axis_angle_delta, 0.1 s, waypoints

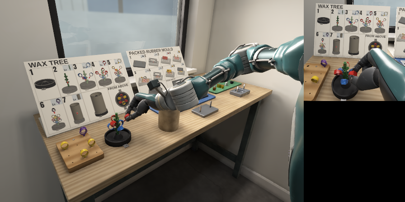R 541 -89 103, 46 45 -76, 85 -46 25, 0, tips 15 41 123, 17 52 124, 6 45 63, -10 43 56, -22 42 51. Camera 142 304 414, 55 -73 -41, -79 -61 2

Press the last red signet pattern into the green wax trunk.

position: 0.7 -0.7 -0.5; rotation: 0.74 -0.67 0.05 3.6; thumb: 0.2 1.1 -0.4; index: 0.2 -1.0 -0.4; middle: 0.0 0.0 0.0; ring: 0.0 0.0 0.0; little: 0.0 0.0 0.1
